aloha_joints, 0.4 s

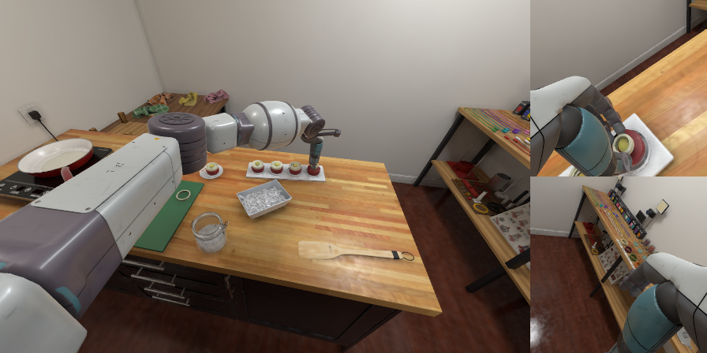R joints 125 102 -82 129 69 -102 65, 422 -585 1307, 0 0 -100, 69 -72 0, 119, tips 21 -14 152, 30 130 154, 6 130 155. L joints 95 13 -95 58 69 -55 48, 908 -52 969, -14 -8 -99, -98 11 14, 25, tips 22 -34 153, 30 -83 154, 6 -75 154. Torso joints 539. Base. Head 12 41. Camera 149 17 1525, 74 15 -66, 20 -98 0
[1.660, 0.224, -1.653, 1.005, 1.202, -0.966, 0.840, 0.21, 0.022, -0.034, 0.153, 0.030, -0.083, 0.154, 0.006, -0.075, 0.154, 2.179, 1.777, -1.429, 2.254, 1.205, -1.786, 1.129, 1.00, 0.021, -0.014, 0.152, 0.030, 0.130, 0.154, 0.006, 0.130, 0.155, 0.539, 0.000, 0.000, 0.000, 0.202, 0.720]

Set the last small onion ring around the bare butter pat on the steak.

[1.671, 0.241, -1.713, 1.107, 1.015, -0.944, 1.000, 0.09, 0.022, -0.038, 0.152, 0.030, -0.081, 0.153, 0.006, -0.073, 0.154, 2.178, 1.776, -1.429, 2.254, 1.205, -1.787, 1.129, 1.00, 0.021, -0.014, 0.152, 0.030, 0.130, 0.154, 0.006, 0.130, 0.155, 0.539, 0.000, 0.000, 0.000, 0.202, 0.719]
